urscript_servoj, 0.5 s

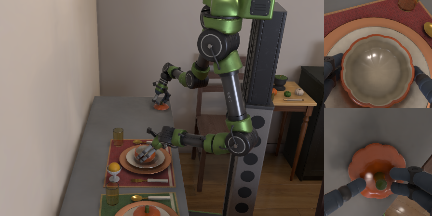R joints 59 14 71 33 -93 68, 364 -601 790, 0 -14 -99, -64 -76 11, 32, tips 0 -25 129, 12 24 131, -12 24 131. L joints -28 -27 106 50 -46 59, 363 20 813, 61 -20 -77, -31 -95 0, 96, tips 0 57 146, 12 -56 147, -12 -57 147. Torso joints 696. Base. Camera 147 1464 1768, 9 -89 -44, -99 -12 4
servoj([1.0362, 0.2474, 1.2456, 0.5836, -1.6226, 1.1937]) # right
rq_move(191) # right
set_thumb([0.000, -0.025, 0.129]) # right
set_index([0.012, 0.024, 0.131]) # right
set_middle([-0.012, 0.024, 0.131]) # right
servoj([-0.4833, -0.4789, 1.8536, 0.8782, -0.7987, 1.0336]) # left
rq_move(60) # left
set_thumb([0.000, 0.057, 0.146]) # left
set_index([0.012, -0.056, 0.147]) # left
set_middle([-0.012, -0.057, 0.147]) # left
set_torso([0.696])
set_base([0.000, 0.000, 0.0000])

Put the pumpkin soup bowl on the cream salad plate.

servoj([1.0361, 0.2449, 1.2490, 0.5837, -1.6235, 1.1944]) # right
rq_move(211) # right
set_thumb([0.000, -0.020, 0.129]) # right
set_index([0.012, 0.019, 0.131]) # right
set_middle([-0.012, 0.019, 0.131]) # right
servoj([-0.4878, -0.4796, 1.8584, 0.8735, -0.7980, 1.0421]) # left
rq_move(55) # left
set_thumb([0.000, 0.059, 0.146]) # left
set_index([0.012, -0.058, 0.147]) # left
set_middle([-0.012, -0.059, 0.147]) # left
set_base([0.000, 0.000, 0.0001])
